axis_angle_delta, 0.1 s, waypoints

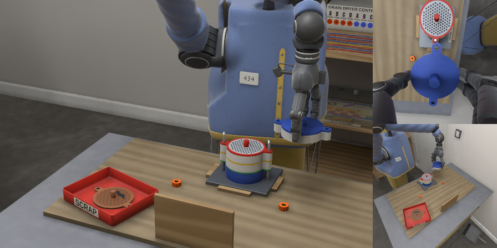R 593 129 210, 1 1 -100, -97 24 -1, 101, tips 0 -64 177, 15 60 178, -15 60 178. Base. Camera 2094 104 874, -90 -17 -41, -18 98 -1

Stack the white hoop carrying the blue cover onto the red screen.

position: -1.5 -6.6 1.9; rotation: -0.80 0.17 0.58 0.8; gripper: 8.7; thumb: 0.0 1.6 0.0; index: 0.0 -1.4 0.0; middle: 0.0 -1.3 0.0
base: 0.0 0.0 0.0
